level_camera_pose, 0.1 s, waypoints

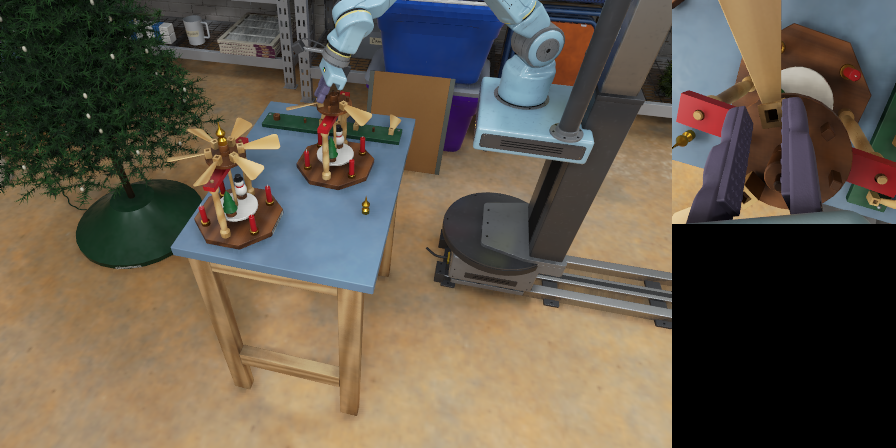R -52 589 1061, -43 90 -9, -20 1 98, 20. Base. Camera 1580, -1 71 71, 100 2 0
R487647515457590491480501598020 B500500500

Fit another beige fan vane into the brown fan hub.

R492643527464593503513502599020
